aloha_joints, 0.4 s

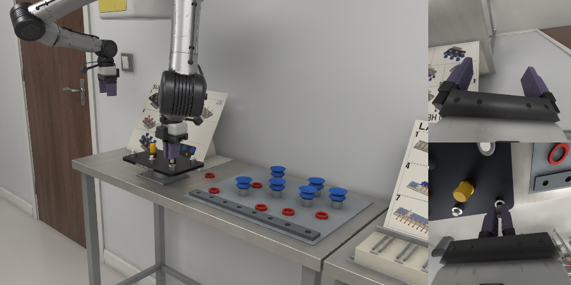R joints -19 30 -65 119 -6 -84 52, 49 -94 108, 0 0 -100, 30 -95 0, 10. L joints -66 18 39 130 44 -76 -16, 24 475 231, 0 0 -100, 0 100 0, 94. Torso joints 675. Base. Camera -477 -1253 489, 49 83 -26, 86 -50 1
[-1.151, 0.318, 0.682, 2.264, 0.767, -1.333, -0.272, 1.00, -0.339, 0.517, -1.142, 2.074, -0.108, -1.474, 0.903, 0.11, 0.675, 0.000, 0.000, 0.000]

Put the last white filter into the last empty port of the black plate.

[-1.151, 0.318, 0.682, 2.264, 0.767, -1.333, -0.272, 1.00, -0.337, 0.514, -1.140, 2.037, -0.107, -1.442, 0.904, 0.00, 0.675, 0.000, 0.000, 0.000]
